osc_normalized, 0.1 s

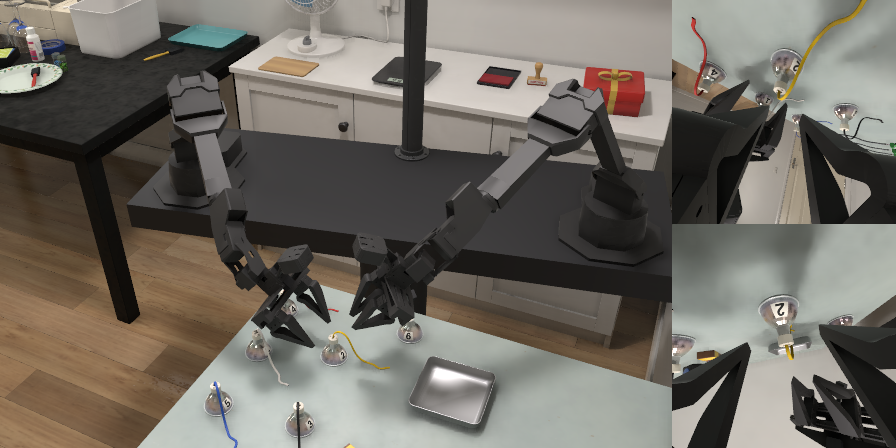R 502 -35 56, 11 75 -65, -99 14 0, 66. L 502 35 99, 24 -67 -70, 92 38 -5, 30. Camera 1384 277 914, -79 -24 -56, -27 96 -3

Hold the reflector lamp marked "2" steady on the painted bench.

[0.003, 0.036, -0.066, 0.007, 0.002, -0.010, -1.00, 0.003, -0.035, -0.045, 0.009, -0.017, -0.014, 0.09]
